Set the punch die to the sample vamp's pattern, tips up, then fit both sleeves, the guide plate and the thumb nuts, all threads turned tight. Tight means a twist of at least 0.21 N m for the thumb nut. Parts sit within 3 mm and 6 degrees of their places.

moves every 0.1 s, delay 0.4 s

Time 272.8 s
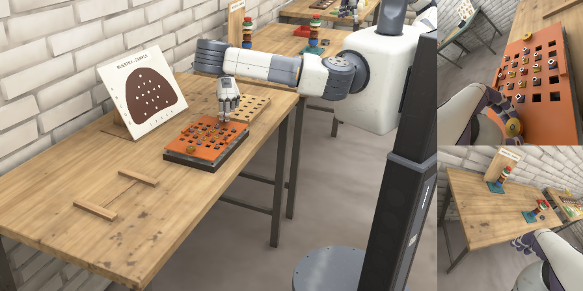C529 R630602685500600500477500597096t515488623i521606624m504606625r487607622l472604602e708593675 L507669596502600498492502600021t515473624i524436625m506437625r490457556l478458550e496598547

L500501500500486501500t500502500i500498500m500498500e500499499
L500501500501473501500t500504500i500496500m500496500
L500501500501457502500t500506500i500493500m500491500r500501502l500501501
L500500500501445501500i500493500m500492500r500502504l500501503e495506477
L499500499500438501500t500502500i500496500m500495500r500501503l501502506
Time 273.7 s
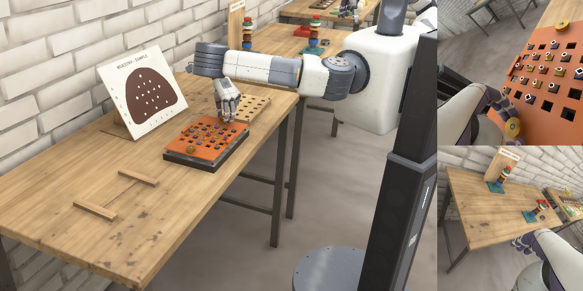C529 R630602685500600500477500597096t515488623i521606624m504606625r487607622l472604602e708593675 L507669597501600500444501583035t515480624i524429625m506429626r490458558l478459552e495600543

L500499500501435500500r500500502l501501503e506501442
L500499500501435500500l500500502
L500499500501436500500r500500501
L500499500501443500500e514499453
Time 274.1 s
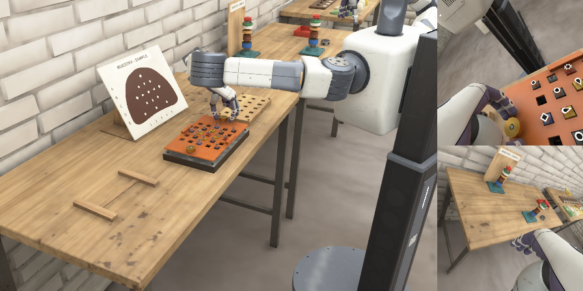C529 R630602685500600500477500597096t515488623i521606624m504606625r487607622l472604602e708593675 L507669597500600499401500512036t515479624i524428625m506427626r490459563l478460556e494601527

L500499500501451500500
L500499501501456501500
L501499501501458501500
L501499500501460500500
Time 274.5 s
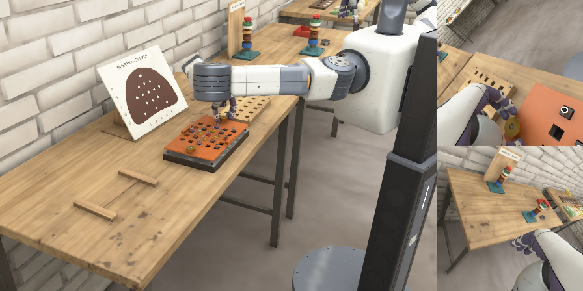C529 R630602685500600500477500597096t515488623i521606624m504606625r487607622l472604602e709593675 L506669597500600499426499433036t515479624i524428625m506427626r490459565l479461559e497602506

L501499500501461500500e503511491
L500500500500460500500
L499501500500457500500
L499500501500456500500
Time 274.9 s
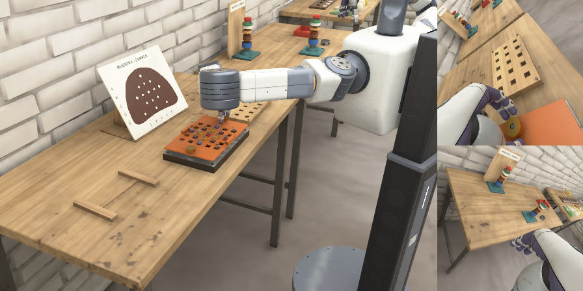C529 R630602685500600500477500597096t515488623i521606624m504606625r487607622l472604602e708593675 L506669597500600499479499402036t515479624i524428625m506427626r490459566l478461559e502601494

L499499501500452500500
L499499501500447500500e485495541
L499500501500441501500
L499500501500438501500e485494569
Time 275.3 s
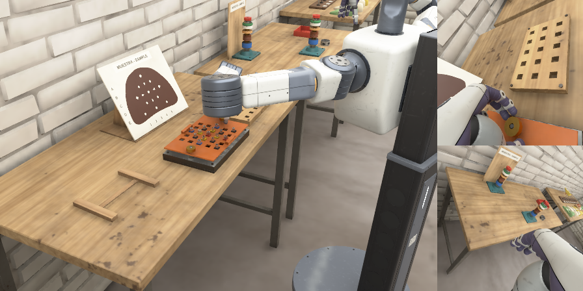C529 R630602684500600500477500597096t515488623i521606624m504606625r487607622l472604602e709593675 L507669596500600499532499405036t515479624i524428625m506427626r490459566l478461559e502604493

L500500501500435501500
L500499500499435500500e494501567
L501500500499435500500e499490563
L501500499498436499500e505472557
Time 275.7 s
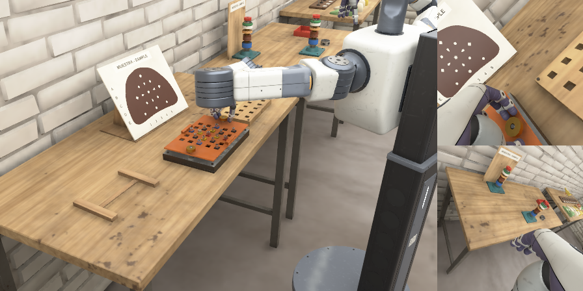C529 R630602684500600500477500597096t515488623i521606624m504606625r487607622l472604602e709593675 L506669596501600500584499446036t515479624i524428625m506427626r490459566l478461559e497603506

L500499499498444500500e508465545
L500498500498456500500e508471531
L501499500499466500500e511469527
L500500500500477500500e513464522
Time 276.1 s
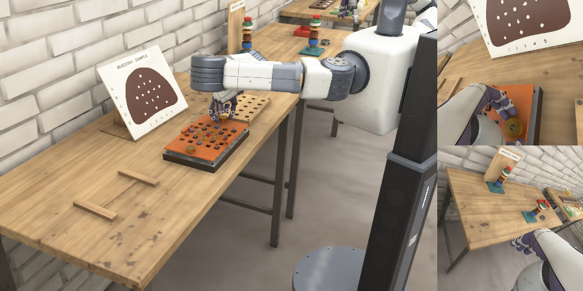C529 R630602685500600500477500597096t515488623i521606624m504606625r487607622l472604602e708593675 L506669597500600501596499528036t515479624i524428625m506427626r490459566l478461559e494603531

L499499500500487500500
hold
hold
hold
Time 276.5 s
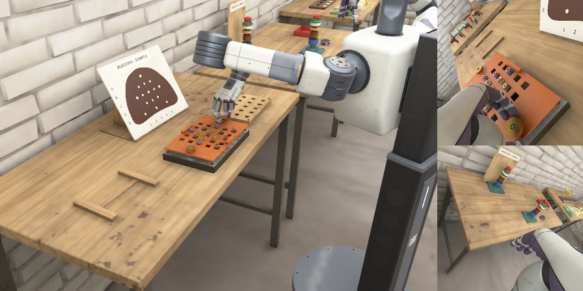C529 R630602685500600500477500597096t515488623i521606624m504606625r487607622l472604602e708593675 L507669597500600500561500579036t515479624i524428625m506427626r490459566l478461559e497591546

L500500499500502500500t500495500i500505500m500506500
L500500500500503500500
L500500500t500495500i500505500m500506500
Lt500495500i500505500m500506500
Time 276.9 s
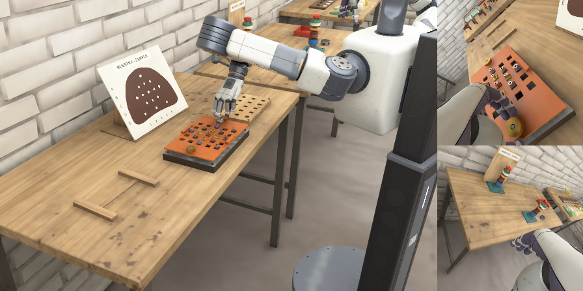C529 R630603685500600500477500597096t515488623i521606624m504606625r487607622l472604602e708593675 L506668597500600500552500586036t515479624i524428625m506427626r490459566l478461559e499585549

Lt500501500i500505500m500506500
Lt500501500i500505500m500501499
Lt500494499i499501500m500503499
L500500501500502500500t501485496i499503498m500505497r500500498l500500498
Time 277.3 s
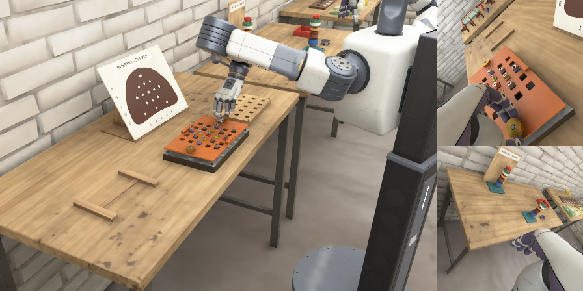C529 R630602685500600500477500597096t515488623i521606624m504606625r487607622l472604602e708593675 L506668597500600500554500584027t515475625i524433625m506433626r490459566l478461559e499585549

L500500501500512500500t502479494i498506497m499509496r500500497l501500497
L500500500500526500500t501484496i499506498m500507497e501493493
L499500500500542500500m500508497r500500497l501499497
L500500500500554500500r500500497e494500469
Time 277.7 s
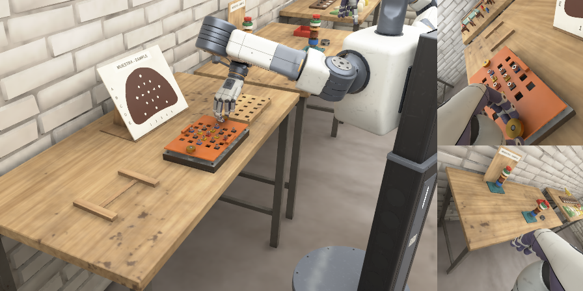C529 R630602684500600500477500597096t515488623i521606624m504606625r487607622l472604602e708593675 L506668596500600500554500584025t515476625i524436626m506435626r490459566l478461559e499585548

L500500500500561500500l500500498e489515452
L500500500500565500500r500500497l500500498e488528436
L500500500500565500500t500484495i499508498m500509497l500500498e493532427
L500500500501565500500t501482495r500499497l500499498
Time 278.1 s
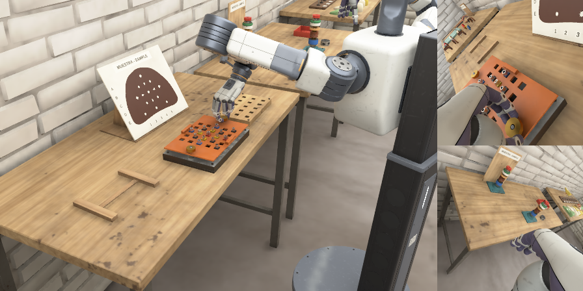C529 R630603685500600500477500597096t515488623i521606624m504606625r487607622l472604602e708593675 L506668597500600500577500564022t516473624i524435625m506435625r490459562l479461556e499583546

L500500500501562500500t501480494i499509497m499510496l500499498
L500500500501559500500r500499498
L500500501501553501500r500499498l500499499
L500500501501548500500l500499499
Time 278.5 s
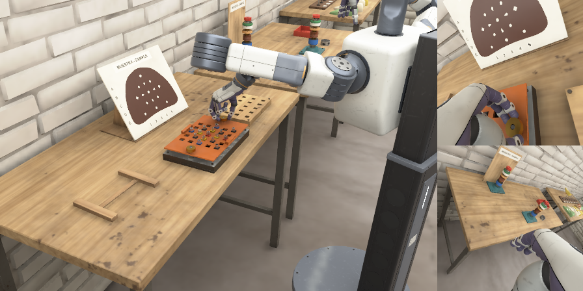C529 R630602685500600500477500597096t515488623i521606624m504606625r487607622l472604602e708593675 L506668597501600499599499487022t516473624i524435625m506435625r490459559l479460554e496591524

L500500500500544500500
L500500500500541500500t500483495i498508498m500509497r499499499
L500500500500539500500t500486496i499507498m501508497
L500500501501538500500i499506499e499506501
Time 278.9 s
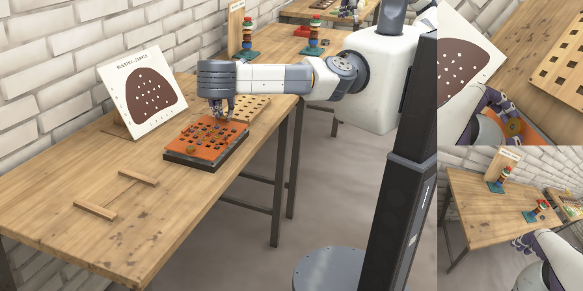C529 R630602685500600500477500597096t515488623i521606624m504606625r487607622l472604602e708593675 L507669597500600499561499421021t515472624i524436625m506435625r490458557l478459552e500598499

L500500501501538500500e497511505
L500500500500541500500e494513511
L500500500500543500500
L501500500500547500500t501483495i498508497m499509497
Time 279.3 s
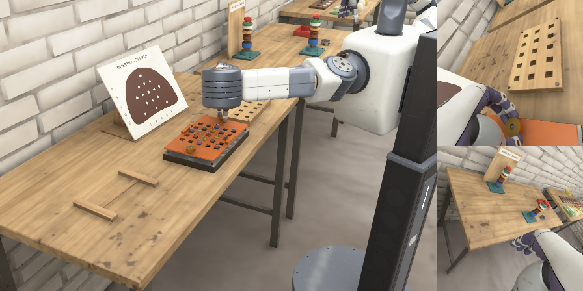C529 R630602685500600500477500597096t515488623i521606624m504606625r487607622l472604602e708593675 L507669597500600499510499401022t515472624i524435625m506435625r490457556l478458551e502600493

L501500500500554500500t501482495
L501500500500561500500t501481494i498509497m499510496
L500500500500565500500t501480494e487500557
L500500500500565500500
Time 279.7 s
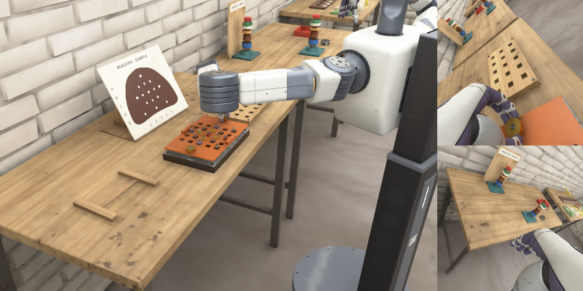C529 R630602685500600500477500597096t515488623i521606624m504606625r487607622l472604602e708593675 L506668597500600499459499409022t515473624i524436625m507435625r489457556l478458551e500603497

L501500500500565500500e494497559
L501500500499565500500
L500500500499566501500e501495553
L500500500499565501500
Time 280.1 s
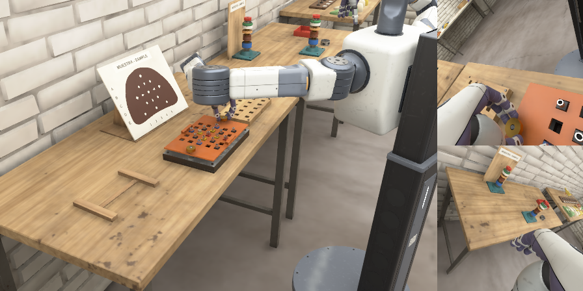C529 R630602685500600500477500597096t515488623i521606624m504606625r487607622l472604602e708593675 L507669597500600500407500463022t515473624i523436625m506436625r489457556l478458551e495605513

L500500499500564501500e505490537
L500500499500561501500
L500500499500554501500e506480522
L500500500499542501500
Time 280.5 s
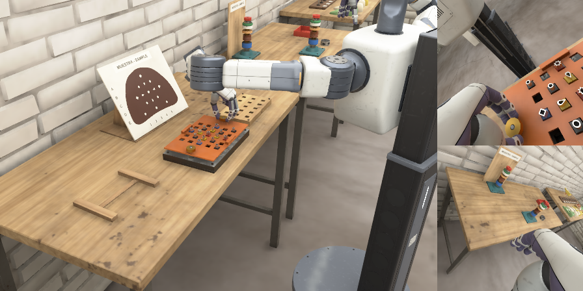C529 R630603685500600500477500597096t515488623i521606624m504606625r487607622l472604602e709593675 L507669597501600501411500546022t515473624i523436625m506436625r489457556l478458551e494604534

L500500500500525501500
hold
L500500499
L500500499500500501500
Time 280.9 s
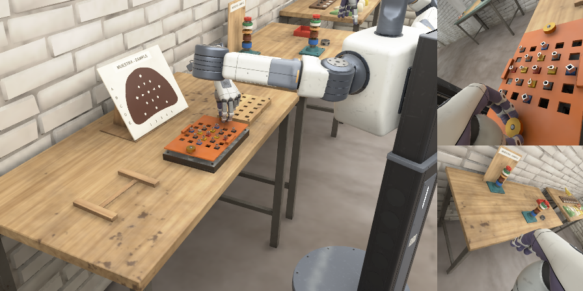C529 R630603685500600500477500597096t515488623i521606624m504606625r487607622l472604602e708594675 L507669597501600500471500596022t516473624i523436625m506436625r489457556l478458551e496600545

Lt499482495i499508498m500508498
L500500500500499501500t500492498i500504499m500504499
L500500499500498501500t500501500i500499500m500499500
L500500499500489500500t500503500i500497500m500498500
